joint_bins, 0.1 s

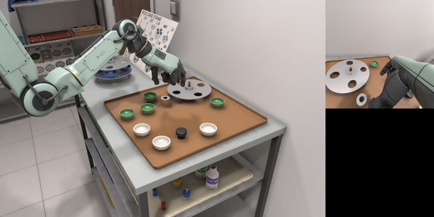R joints 1 9 106 -25 -81 62, 642 -74 126, 27 13 -95, 48 -88 2, 56, tips 20 4 149, 19 107 150, 8 52 89, -13 48 79. Torso joints 760. Base. Camera -34 -709 562, 61 61 -51, 69 -72 -3

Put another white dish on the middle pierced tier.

138 127 127 131 132 126 125 128 128 128 128 128 128 128 128 128 128 128 128 128 128 128 128
